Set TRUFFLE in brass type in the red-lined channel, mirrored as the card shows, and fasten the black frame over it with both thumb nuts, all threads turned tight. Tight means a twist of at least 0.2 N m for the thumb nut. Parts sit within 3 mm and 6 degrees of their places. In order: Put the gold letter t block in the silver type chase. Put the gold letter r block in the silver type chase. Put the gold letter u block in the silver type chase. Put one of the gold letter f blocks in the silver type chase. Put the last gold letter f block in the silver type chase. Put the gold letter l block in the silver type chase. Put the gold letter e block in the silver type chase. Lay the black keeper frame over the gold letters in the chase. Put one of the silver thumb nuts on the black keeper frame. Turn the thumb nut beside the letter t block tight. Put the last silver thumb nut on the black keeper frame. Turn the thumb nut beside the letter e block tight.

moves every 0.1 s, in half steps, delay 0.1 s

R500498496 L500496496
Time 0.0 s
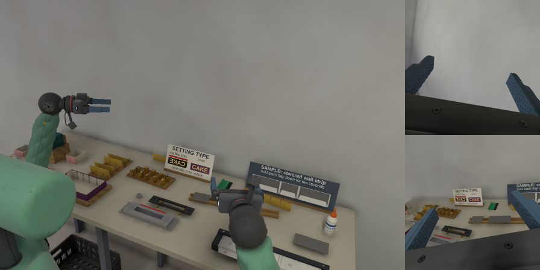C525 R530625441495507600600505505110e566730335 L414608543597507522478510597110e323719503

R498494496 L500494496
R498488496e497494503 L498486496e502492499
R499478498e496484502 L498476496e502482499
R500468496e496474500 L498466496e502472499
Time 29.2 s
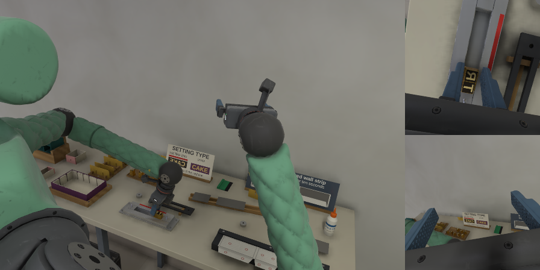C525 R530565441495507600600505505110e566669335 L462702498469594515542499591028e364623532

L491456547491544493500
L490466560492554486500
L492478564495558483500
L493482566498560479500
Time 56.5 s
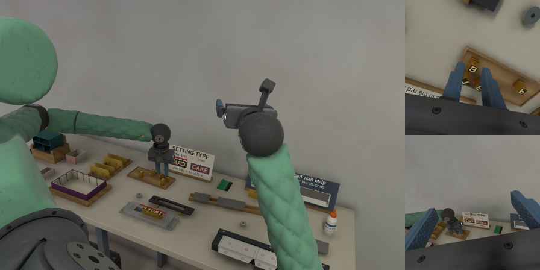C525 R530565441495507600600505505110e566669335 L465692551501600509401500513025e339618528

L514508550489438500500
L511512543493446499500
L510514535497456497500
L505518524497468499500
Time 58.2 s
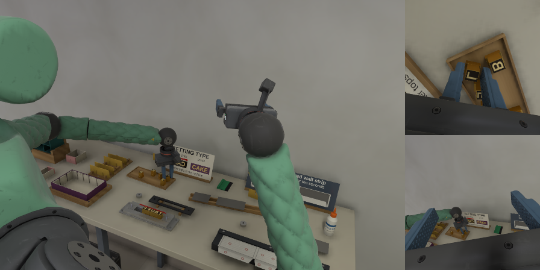C525 R530565441495507600600505505110e566669335 L469707564501600500409500458025e349626528

hold
L501496497
L501496497500500500475
hold
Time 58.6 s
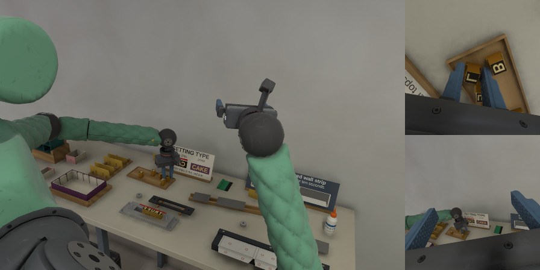C525 R530565441495507600600505505110e566669335 L469707564501600500409500458025e349627528

hold
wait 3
L499482498
L498468496
L499454492500506500500
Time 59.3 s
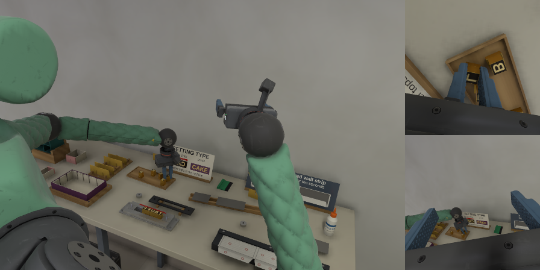C525 R530565441495507600600505505110e566669335 L469706564501600499409500458017e349626528

L496448484500516500500
L489460468504534498500
L483478453507554497500e476482499
L480490446509562496500
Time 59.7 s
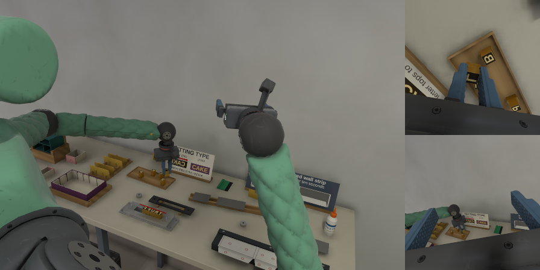C525 R530565441495507600600505505110e566669335 L468698561501600500404501471017e346623528

L480490446512564497500
L480494446514564498500
L480494447514564498500
L482494447513564501500
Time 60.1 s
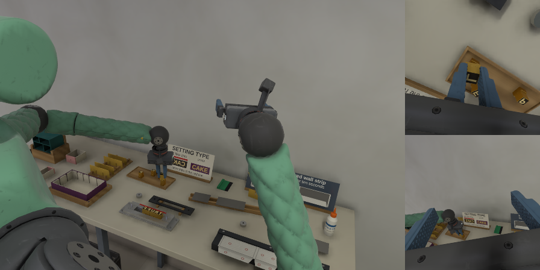C525 R530565441495507600600505505110e566669335 L463697550505600508402504518017e337619527

L482492445514562503500
L480494446510562504500
L479496444508562508500
L478496442504562509500
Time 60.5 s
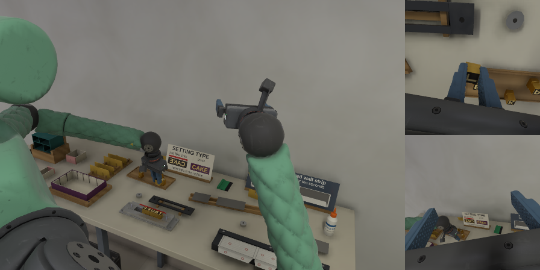C525 R530565441495507600600505505110e566669335 L459696537509599515425497566017e329616525

L477496440500564511500e496492500
L478496442496564512500e503488503
L479496439493564514500
L477496440493562514500
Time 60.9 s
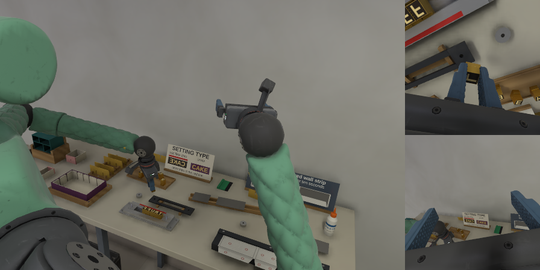C525 R530565441495507600600505505110e566670335 L455696526508599511460493591017e327613525

L476498443492562512500
L478498442491562510500
L481498447492558508500
L483498453495550504500
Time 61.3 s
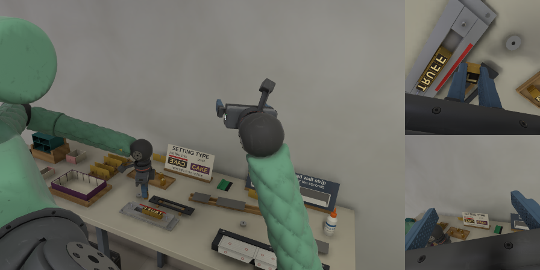C525 R530565441495507600600505505110e566669335 L450696514502600503506497600017e326613524

L487500462497540503500
L490500472499530503500
L492502482500520500500
L495500489500510500500
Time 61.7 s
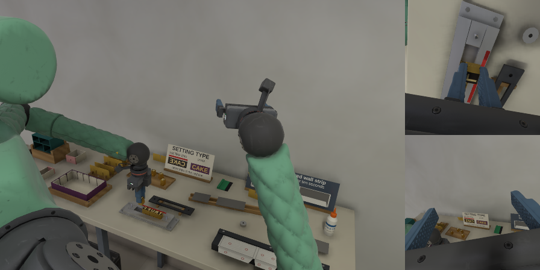C525 R530565441495507600600505505110e566669335 L447697506500600500537500593017e325613524

hold
hold
hold
L501500497
L501506497
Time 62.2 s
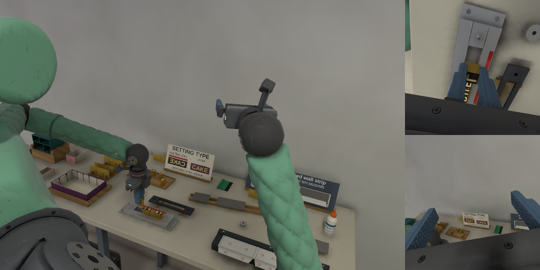C525 R530565441495507600600505505110e566669335 L446697505500600500541500591017e325613524

L498512496
L498516496
L501516497
L503514497
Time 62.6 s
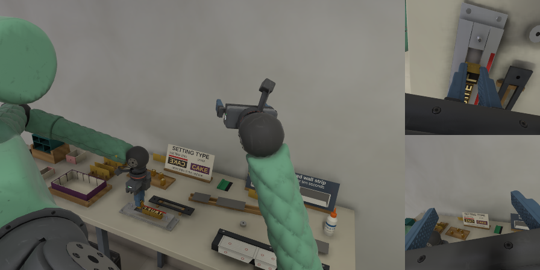C525 R530565441495507600600505505110e566669335 L446700505500600500541500591017e325614524

L503512497
L501510497
L501510497
L501512497e513502505
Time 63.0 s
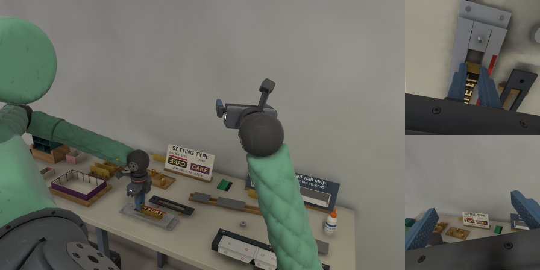C525 R530565441495507600600505505110e566669335 L447704505500600500541500591017e326616524

L498510496e515502505
L498506496
hold
L501498497
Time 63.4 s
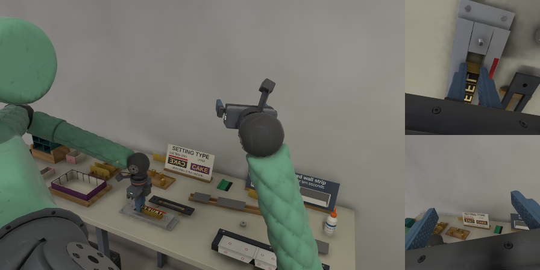C525 R530565441495507600600505505110e566669335 L447707505500600500541500591017e327616524

hold
hold
L499498498500500500510
L499498498500500500508
hold
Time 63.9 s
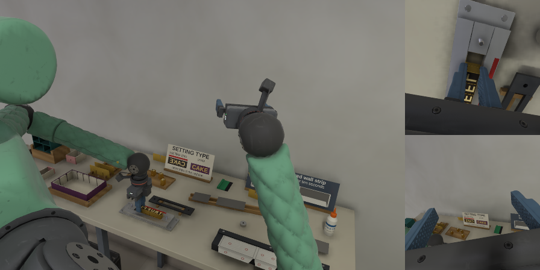C525 R530565441495507600600505505110e566670335 L447707505499600500541501591024e328616524

hold
L501494497
L501478497
L501460502502500499503
L505448524504506498500
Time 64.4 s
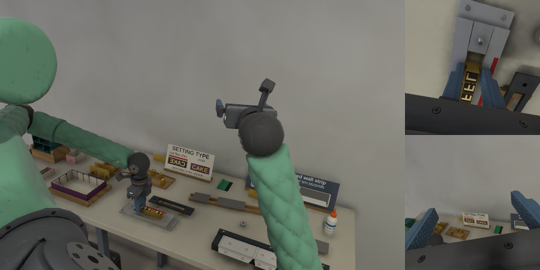C525 R530565441495507600600505505110e566670335 L447706505500600500541500591025e327615524

L512444551506512500500
L521452582516518498500
L527464603524522496500
L528474616527524497500
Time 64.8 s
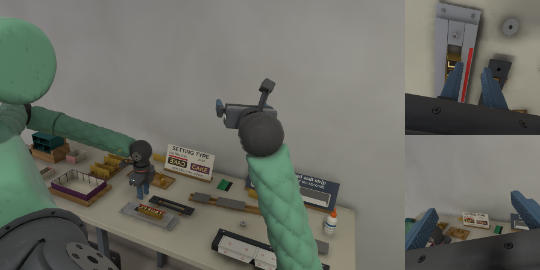C525 R530565441495507600600505505110e566670335 L449695516501600506548494587028e326611525

L529482618524526501500
L527490617518526512500e551502518
L523494614513524525500e571502525
L519500605507520532500
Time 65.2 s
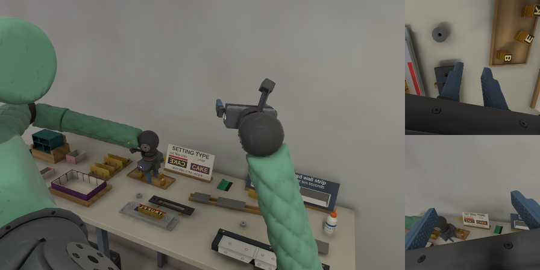C525 R530565441495507600600505505110e566669335 L456692542501598522564483575028e331610527

L517506595505518533500
L515512578503516527500
L512516560502512521500
L507520538503508512500
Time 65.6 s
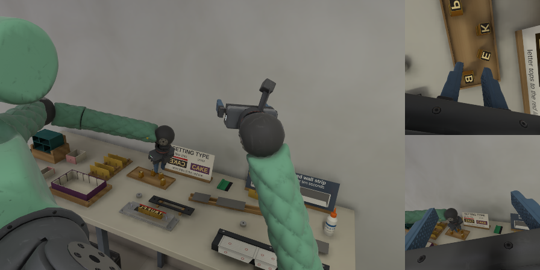C525 R530565441495507600600505505110e566669335 L459694563483595525576497565028e346612531

L503520518
L500512504
hold
hold
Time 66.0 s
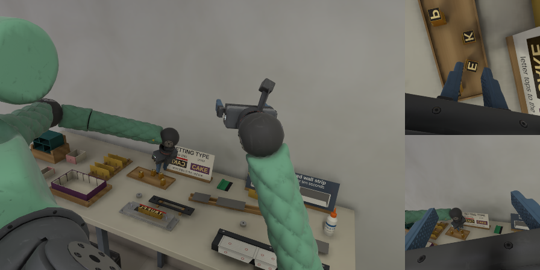C525 R530565441495507600600505505110e566669335 L460698569479594527579500562028e351613532

hold
L498506501500502500500
L497516503
L494524507
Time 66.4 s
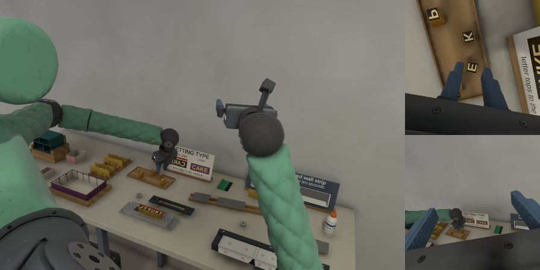C525 R530565441495507600600505505110e566669335 L460700569479594527579500561028e351614532

L492528508
L492526506
L494516502
L497504499
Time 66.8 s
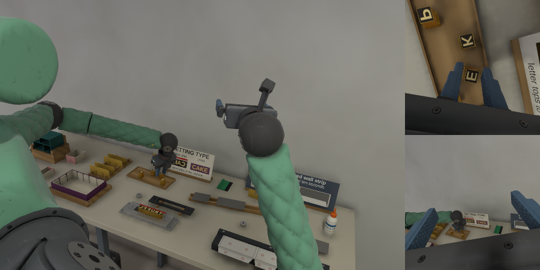C525 R530565441495507600600505505110e566669335 L459706571479594527579500561028e351616531

hold
L501496497502500499472
hold
hold
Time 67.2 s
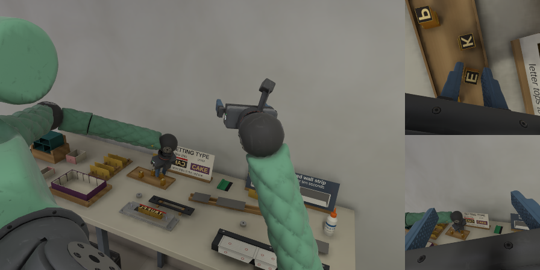C525 R530565441495507600600505505110e566669335 L459706571479594528579499561025e351616531

hold
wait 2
L499482498
L500468496
L498452490
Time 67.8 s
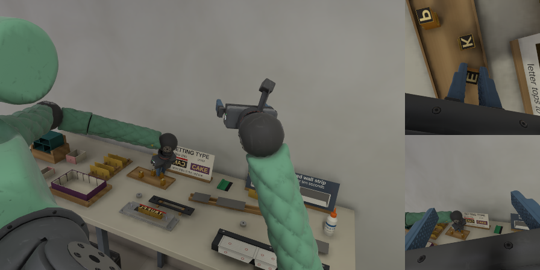C525 R530565441495507600600505505110e566669335 L459705571479594528579499561017e351616531

L496448480501498497500
L489460453501492491500
L485478426500486485500
L481490417501484480500e457496490
